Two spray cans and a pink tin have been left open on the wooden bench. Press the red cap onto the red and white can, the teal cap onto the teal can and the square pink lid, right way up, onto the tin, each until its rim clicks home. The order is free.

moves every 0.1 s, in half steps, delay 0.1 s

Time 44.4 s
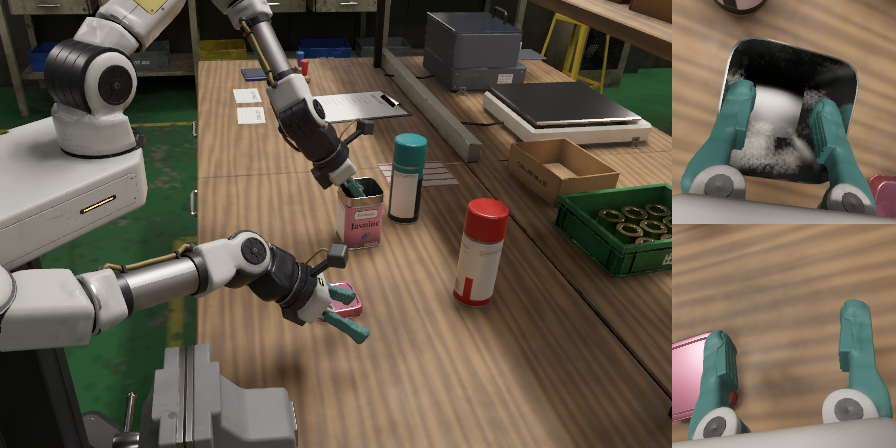C531 R512643420579559515519500402072e410597364 L516635497555582516527500404038e443534516

hold
hold
hold
L498486501
L496468501
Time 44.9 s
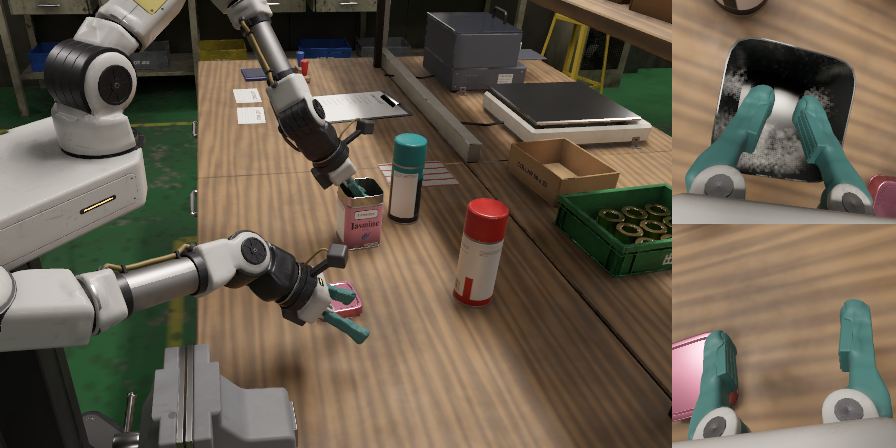C531 R512643420579559515519500402072e410597364 L516635497555582516527500404014e443533516

L496440500
L497416497e459436456
L488424485e461442455
L474456465499502498540
L461496444499502498540
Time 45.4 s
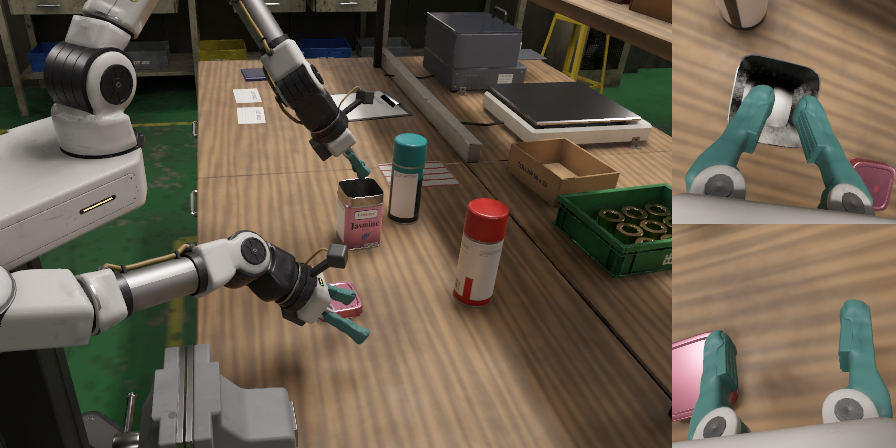C531 R511643420579559515519500402072e410597364 L514620495555582516527500404014e436522508

L452528433500502500540
L447546426500502500540
L445552425499502498540
L450560432499500498519
L457570444
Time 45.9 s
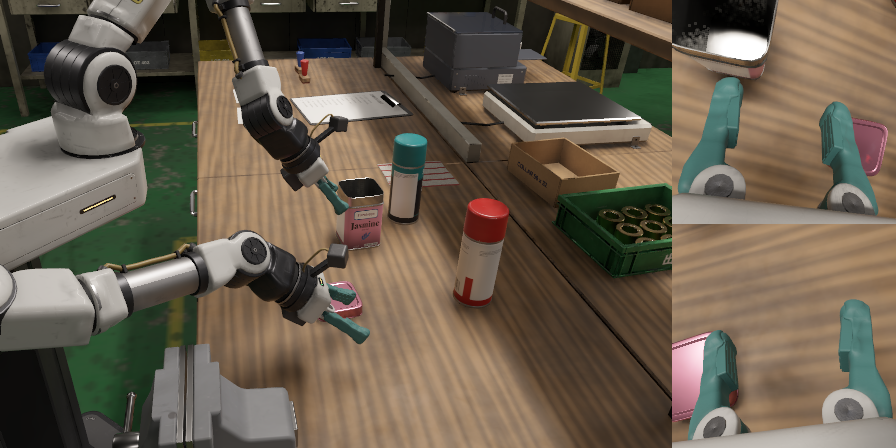C531 R512643420579559515519500402072e410597364 L502629478557581515525500403054e440524508

L469570460500502500500
R500496500500498500500 L483558479
L491536493
L495516498
hold
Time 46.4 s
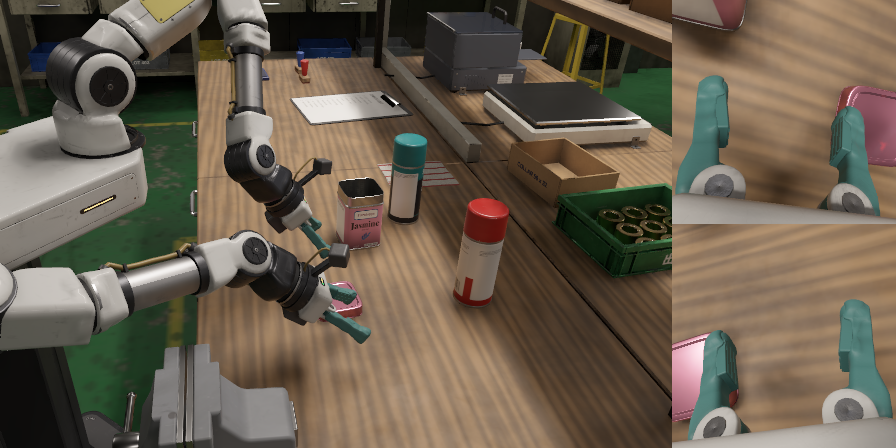C531 R512643420579559516520500402072e411596364 L497643471557581514525500403072e454540511

hold
hold
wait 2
L498496501
hold
hold
